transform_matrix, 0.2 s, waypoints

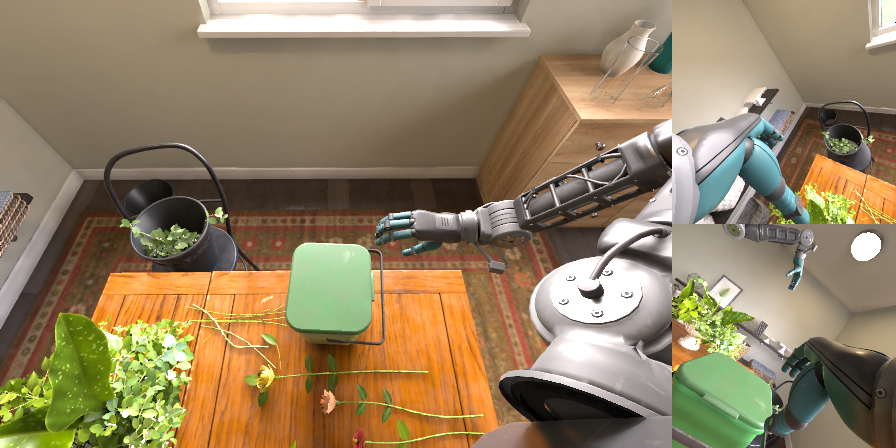R 277 -406 290, 55 29 -78, 67 40 62, 70, tips 15 4 125, 21 89 126, 4 89 125, -12 89 122. L 636 -12 664, 0 0 -100, -100 0 0, 96, tips 15 12 123, 21 -106 124, 4 -106 125, -13 -107 122. Base. Camera 199 -58 891, 30 -45 -84, -83 -55 0
right matrix: -0.497 0.668 0.554 0.277 0.867 0.405 0.290 -0.406 -0.031 0.625 -0.780 0.290; gripper: 0.070; thumb: 0.015 0.004 0.125; index: 0.021 0.089 0.126; middle: 0.004 0.089 0.125; ring: -0.012 0.089 0.122
left matrix: 0.001 -1.000 0.000 0.636 -1.000 -0.001 -0.001 -0.012 0.001 0.000 -1.000 0.664; gripper: 0.096; thumb: 0.015 0.012 0.123; index: 0.021 -0.106 0.124; middle: 0.004 -0.106 0.125; ring: -0.013 -0.107 0.122
base: 0.000 0.000 0.000

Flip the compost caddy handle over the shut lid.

right matrix: -0.501 0.675 0.542 0.281 0.865 0.407 0.292 -0.403 -0.023 0.615 -0.788 0.304; thumb: 0.015 0.005 0.125; middle: 0.004 0.089 0.126
left matrix: 0.001 -1.000 0.000 0.636 -1.000 -0.001 0.000 -0.012 0.000 0.000 -1.000 0.664
